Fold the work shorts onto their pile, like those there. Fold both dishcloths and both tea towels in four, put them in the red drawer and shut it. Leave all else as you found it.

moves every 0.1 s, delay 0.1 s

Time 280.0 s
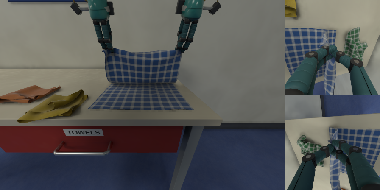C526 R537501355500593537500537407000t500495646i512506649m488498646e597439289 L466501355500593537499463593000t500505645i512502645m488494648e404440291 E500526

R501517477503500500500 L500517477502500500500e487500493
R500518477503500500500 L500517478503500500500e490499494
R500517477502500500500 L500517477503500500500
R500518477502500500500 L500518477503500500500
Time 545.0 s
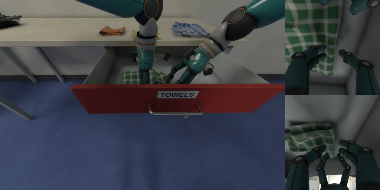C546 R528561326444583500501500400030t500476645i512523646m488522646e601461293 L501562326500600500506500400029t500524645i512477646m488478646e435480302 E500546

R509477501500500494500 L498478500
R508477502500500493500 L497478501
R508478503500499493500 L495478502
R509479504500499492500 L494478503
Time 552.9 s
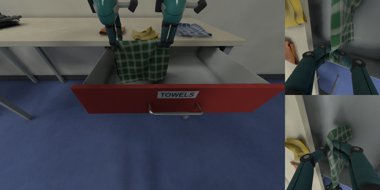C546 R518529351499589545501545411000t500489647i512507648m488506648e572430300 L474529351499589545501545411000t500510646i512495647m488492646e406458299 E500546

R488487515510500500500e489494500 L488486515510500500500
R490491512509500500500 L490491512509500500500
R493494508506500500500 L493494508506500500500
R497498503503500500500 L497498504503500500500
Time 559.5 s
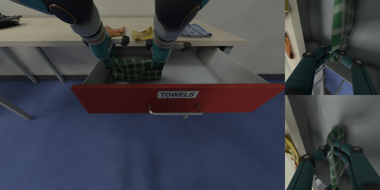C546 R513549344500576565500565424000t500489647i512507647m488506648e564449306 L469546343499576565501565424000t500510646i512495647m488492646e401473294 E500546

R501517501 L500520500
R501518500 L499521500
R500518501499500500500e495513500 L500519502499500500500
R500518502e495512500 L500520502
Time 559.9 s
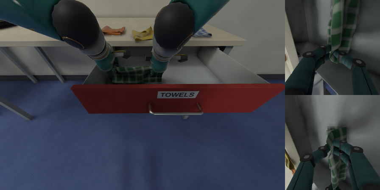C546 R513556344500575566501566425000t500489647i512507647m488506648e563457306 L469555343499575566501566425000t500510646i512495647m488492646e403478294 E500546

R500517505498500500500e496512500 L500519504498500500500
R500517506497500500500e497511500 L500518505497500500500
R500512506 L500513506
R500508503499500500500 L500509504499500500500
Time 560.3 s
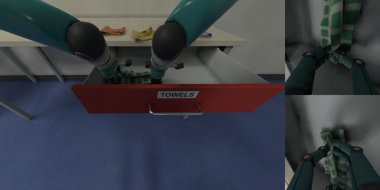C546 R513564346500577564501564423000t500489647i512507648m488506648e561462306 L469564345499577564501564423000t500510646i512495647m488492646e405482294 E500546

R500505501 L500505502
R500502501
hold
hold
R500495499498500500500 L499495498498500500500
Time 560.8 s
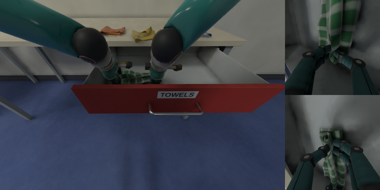C546 R513566347500577563501563423000t500489647i512507647m488505647e561464306 L469566346499577563501563423000t500509646i512495647m488492646e406484294 E500546

R500489497496500500500 L499489496496500500500
R500483495494500500500 L500483494494500500500
R500482491493500500500e503475500 L500482491492500500500
R500487488492499500500 L500486489492500500500
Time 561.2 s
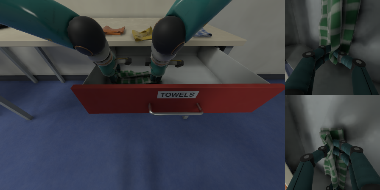C546 R513562345500581559501559419000t500489647i512507648m488506648e562459306 L469562344499581559501559419000t500509646i512495647m488492646e405479294 E500546

R501493486490500500500 L500493487491500500500
R500499483489500500500 L500499484490500500500
R500502482489500500500 L500503481489500500500
R500505482489500500500 L500505481488500500500
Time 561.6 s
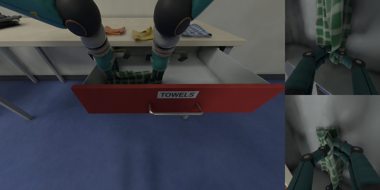C546 R513559338499588547501547412000t500489647i512507648m488506648e563452306 L469558338499588547501547412000t500509646i512495647m488492646e403474295 E500546

R500507483489500500500e497496500 L501506484488500500500
R500511486488500499500 L501511487489500500500
R500514489489500499500 L500515489489500500500
R500513492492500500500 L500514492491500500500
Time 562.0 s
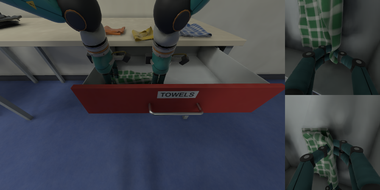C546 R513563330500596529501529404000t500489647i512507648m488506648e562451306 L469563330499596529501529404000t500509646i512495647m488492646e404475296 E500546

R500509495494500501500 L500509495494500499500
R500505498
L500501500
L500501500
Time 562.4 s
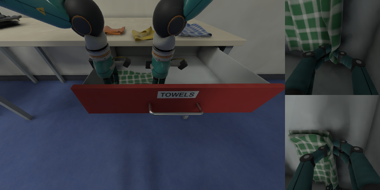C546 R513567328499598522501522402000t500489647i512507648m488506648e562453306 L469566328500598522501522402000t500509646i512495647m488492646e404476295 E500546

hold
hold
hold
R500501500498500499500t500513494i500492496m500492496 L500500500498500500500t500492496i500506497m500505498
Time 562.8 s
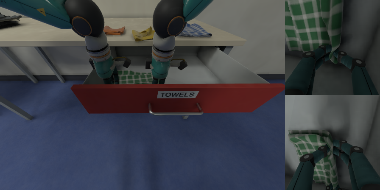C546 R513567328499598522501522402000t500489647i512507648m488506648e562453306 L469566328500598522501522402000t500509646i512495647m488492646e404476295 E500546

R500501500496500499500t500503497i500501498m500502498 L500501500496500500500t500501498i500497499m500497499
R500501500495499500500t500491498i500512499m500513499 L500502501495500500500t500510499i500486499m500488500
R500502501496500501500t500487499i500515499m500516499 L500502501496500500500t500513500i500483500m500486500
R500502501496500500500t500487500i500514500m500514500 L500501501496500500500t500512501m500488501
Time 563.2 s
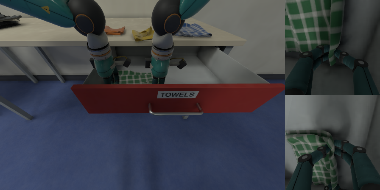C546 R513567328500599516501516401016t500483645i512516646m488516646e562454306 L469567328500599516502516401017t500518645i512485646m488483646e405476296 E500546

R500502500495500500500t500493500i500507500m500507500 L500501500495500500500t500506501m500494501
R500502500495500500500t500498500 L500502500495500500500
R500501501496500500500 L500502500496500500500
R500501501496500500500 L500502501496500500500
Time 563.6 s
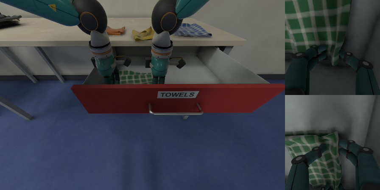C546 R513568328500600509501509400029t500476645i512523646m488522646e563456306 L469568328500600509502509400029t500524646i512477647m488477647e407476296 E500546

R500502501496500500500 L500502501496500500500
Re498501500
L500500500499500500500
hold
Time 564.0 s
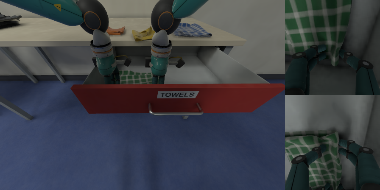C546 R513569328500600505501505400029t500476645i512523646m488522646e563457306 L469568328500600505502505400029t500524646i512477647m488477647e407477297 E500546

hold
R501497495497500500500 L500497495498500500500
R500493492495500500500 L500493492496500500500
R500486494 L500486494496500500500
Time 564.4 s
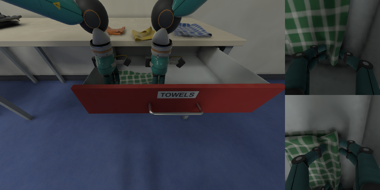C546 R513568327500600503501503400029t500476645i512523646m488522646e563457306 L469567326500600503502503400029t500524646i512477647m488477647e407476297 E500546

R501480497498500500500 L500480497
R500476499499500500500 L500477499
R500475500 L500476500e497483502
R501476500 L500475500500497500500
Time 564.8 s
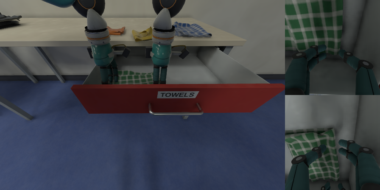C546 R513557325500600500501500400029t500476645i512523646m488522646e566449305 L469557325501600500501500400029t500524646i512477647m488477647e405469297 E500546

R501477501 L500476500500494500500
R503476502 L501477502500493500500
R504477502 L502477503499493500500
R505478504 L502478504499493500500
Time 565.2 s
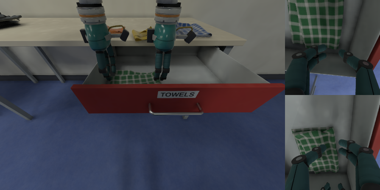C546 R514548326500600500501500400029t500476645i512523646m488522646e569444304 L469547326501600500510500400029t500524646i512477647m488477647e404465297 E500546

R506478505e506485496 L502478505500493500500
R508477506 L502478506500493500500
R509478506 L503478506500492501500
R510478507 L504478507500492500500
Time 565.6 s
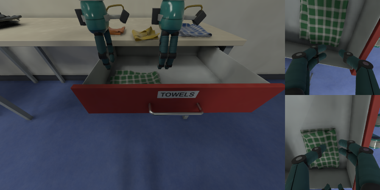C546 R518536329500600500501500400029t500476645i512523646m488522646e574436302 L470536328500600500523500403029t500524646i512477647m488477647e404459298 E500546

R510479507 L504480508500493500500
R508484506 L502485507500495500500
R505490505 L501490504500497500500
R503495503
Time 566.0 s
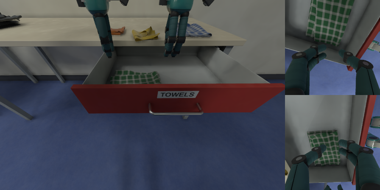C546 R521530331500600500501500400029t500476645i512523646m488522646e577433300 L471530331500600500530500405029t500524646i512477647m488477647e405456298 E500546

R501498501 L500499501
hold
hold
L500503505500501500500t500504500i500496500m500496500
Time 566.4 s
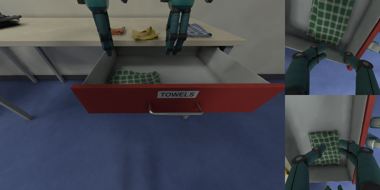C546 R521529331500600500501500400029t500476645i512523646m488522646e578433300 L471529331500600500531500405029t500524646i512477647m488477647e406456298 E500546

L499507511500503500500t500512500i500488500m500488500
L498512518499504500500t500520500i500480500m500480500
L498516522499506500500t500518500i500481500m500481500
L498517522500506500500i500488500
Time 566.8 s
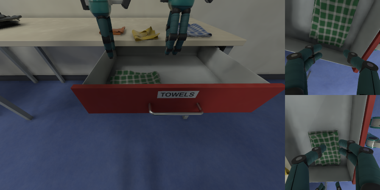C546 R521529331500600500501500400029t500476645i512523646m488522646e578433300 L471533337500600499526499403058t500539646i512463647m488463647e408458299 E500546

L498518520500506500500
L497519518500507500500
L498519517500507500500
L499519515500506500500
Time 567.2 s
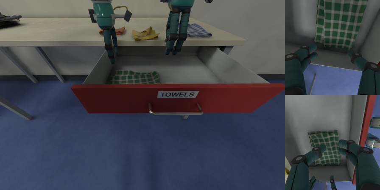C546 R521529331500600500501500400029t500476645i512523646m488522646e578433300 L470541346500600498516498401074t500546646i512455647m488455647e413463301 E500546

L499520512500506500500
L498520510500506500500
L499521507500506500500
L500522504500505500500
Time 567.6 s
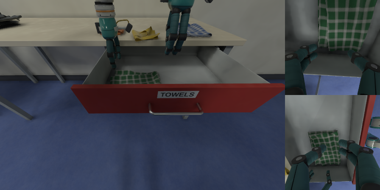C546 R521529331500600500501500400029t500476645i512523646m488522646e578433300 L469550351500600497507497400074t500546646i512455647m488454647e418469302 E500546

L500522502500504500500
L499523501
L500524501501501500500
L500525500
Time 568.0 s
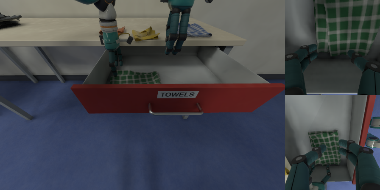C546 R521529331500600500501500400029t500476645i512523646m488522646e578433300 L469560352500600497502497400074t500546646i512455647m488454647e421475302 E500546

L500524500
L500518500
L500511500
L500505500
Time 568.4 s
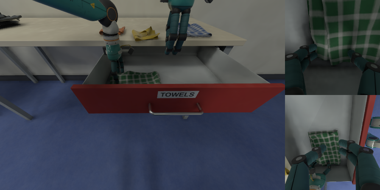C546 R521529331500600500501500400029t500476645i512523646m488522646e578433300 L469569352500600498501498400074t500546646i512455647m488454647e424481301 E500546

hold
hold
Li500501500
L500501501t500491500i500509500m500508500
L500501503499500500500t500489500i500512500m500511500
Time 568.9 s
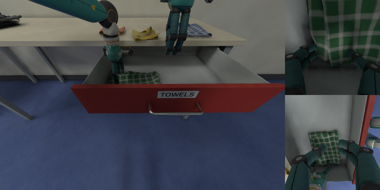C546 R521529331500600500501500400029t500476645i512523646m488522646e578433300 L469570352500600498501498400071t500545646i512457647m488456647e425481301 E500546

L500501503t500489500i500512500m500511500
L500501503t500490500i500510500m500512500
L499501503t500496499i500503499m500503499
L500501503t500491498i500507499m500506499
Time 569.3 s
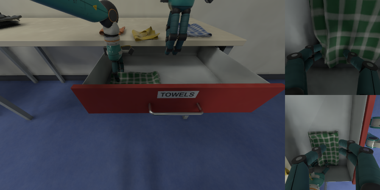C546 R521529331500600500501500400029t500476645i512523646m488522646e578433300 L469570354500600498501498400048t500534646i512468647m488468647e426482301 E500546

L500501503t500488497i500509498m500508498
L500501503499500500500i500508499
L500500503t500492498i500507499m500507499
L500500503t500497500i500504500m500503500
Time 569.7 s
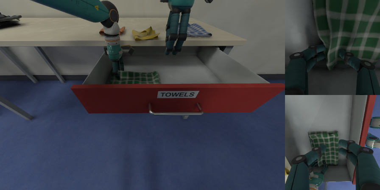C546 R521529331500600500501500400029t500476645i512523646m488522646e578433300 L469570355500600497501497400030t500523643i512476645m488475645e428482301 E500546

L500500503t500500501i500502501m500501501
L500500503
Lt500501501
hold
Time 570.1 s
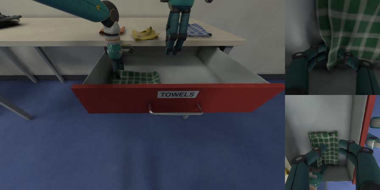C546 R521529331500600500501500400029t500476645i512523646m488522646e578433300 L469570356500600497501497400027t500522644i512479646m488477646e430483301 E500546

Lt500501501
Li500499501
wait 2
L500495500
L500489500
L500481500500499500500
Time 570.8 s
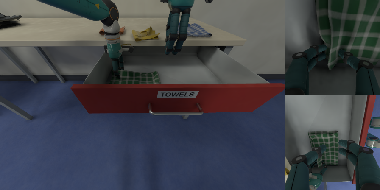C546 R521529331500600500501500400029t500476645i512523646m488522646e578433300 L469568356500600497501497400029t500523645i512478647m488477646e429481302 E500546

L500477500500498500500t500507501i500494500m500495501
L501475499500495500500
L501476497501493500500t500505500
L502476494501492500500m500498500
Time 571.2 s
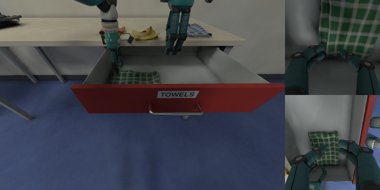C546 R521529331500600500501500400029t500476645i512523646m488522646e578433300 L469557356500600498508498400039t500529646i512473647m488472647e424475302 E500546

L503477492501492500500
L504476491501491500500e491481501
L505477489500491500500
L506478487500492500500
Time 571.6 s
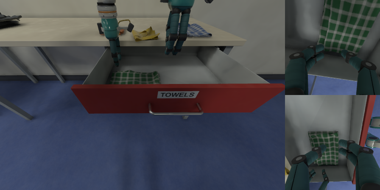C546 R521529331500600500501500400029t500476645i512523646m488522646e578433300 L471547351500600499521499402041t500529645i512472647m488472647e419467302 E500546

L507480485500492500500
L506483489501494500500
L504489492500496500500
L502495496
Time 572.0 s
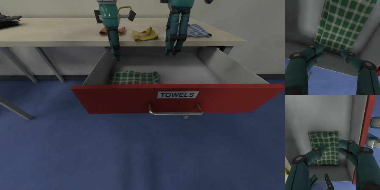C546 R521529331500600500501500400029t500476645i512523646m488522646e578433300 L473540347500600500530500405041t500530645i512472647m488472647e416463302 E500546

hold
L500500500500500500500
hold
E498500
E482498
E453494
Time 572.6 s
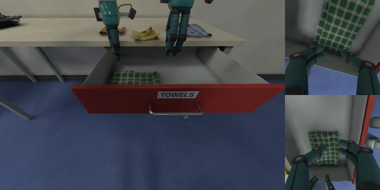C546 R521529331500600500501500400029t500476645i512523646m488522646e578433300 L474539346500600500531500405041t500530645i512472647m488472647e416462302 E500546

E419490
E391487
E377485
E380485
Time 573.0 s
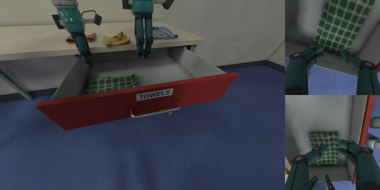C543 R484530332500600500536500407029t500476645i512523646m488522646e548434323 L435540329500600500562500422041t500530645i512472647m488472647e396463267 E479543

E400488
E434492
hold
hold
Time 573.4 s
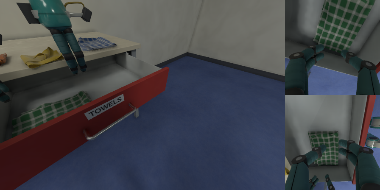C541 R445531318500600500570500429029t500476645i512523646m488522646e507435335 L400541295500600500588500453041t500530645i512472647m488472647e390464223 E456540

hold
hold
hold
hold
R501492503501496500500t500498500i500502500m500502500 L501491500500498501500t500502500i500498500m500499500
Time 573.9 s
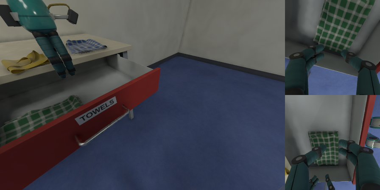C540 R442531316500600500572500431029t500476645i512523646m488522646e504435335 L399541292500600500590500456041t500530645i512472647m488472647e390464220 E454540

R502483508501492501500t500493500i500507500m500508500 L502479501500497501500
R503474513501489503500t500493500m500507500 L505468503501495501500t500501500m500499500
R504470517501486503500 L510462504500494502500m500499500
R503472520501484503500 L513463507500494503500
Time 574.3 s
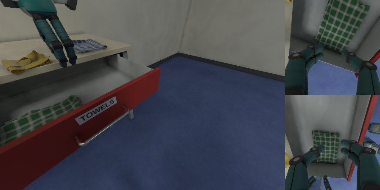C540 R443523321497600501581503441041t500470646i512528646m488529647e509432336 L400531293499600501592502461043t500531645i512470647m488471647e390460220 E454540

R502476522502484503500i500501500 L515468509501494502500
R501482524502485503500 L517475510501492502500
R499486526501486503500 L520479511500491503500
R498490528501487503500 L524482514500491503500
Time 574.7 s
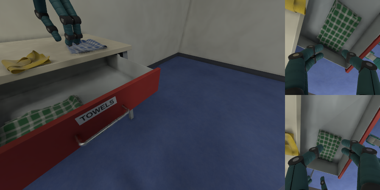C540 R444512332491600502593509464044t500469646i512530646m488530647e519430340 L409516298494600501596506473044t500531645i512470647m488470647e393451225 E454540

R497491530501487503500 L528483518501490503500
R496492532501487502500e505502502 L533485522501490504500
R494493535502487502500 L537487524501490504500
R492494537502487503500 L541490527501490503500
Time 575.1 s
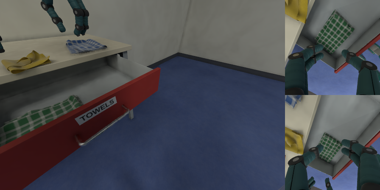C540 R442508346488599501598512484044t500469646i512530646m488530647e521431341 L423509307488599501599512488044t500531645i512470647m488470647e402447237 E454540

R492497536501487503500 L542493527501491503500
R493498529501490502500 L535496522501493503500
R495499519501494502500 L523498515501495502500
R497499509501497501500 L510499507
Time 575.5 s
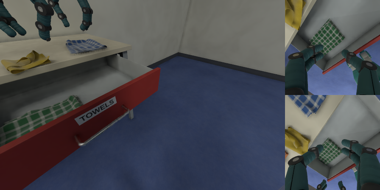C540 R439507358485599500599515498044t500469646i512530646m488530647e520435342 L437507316484599500599516499044t500531645i512470647m488470647e413446247 E454540

L503500502500499500500
L500500500
R500501500
hold
hold
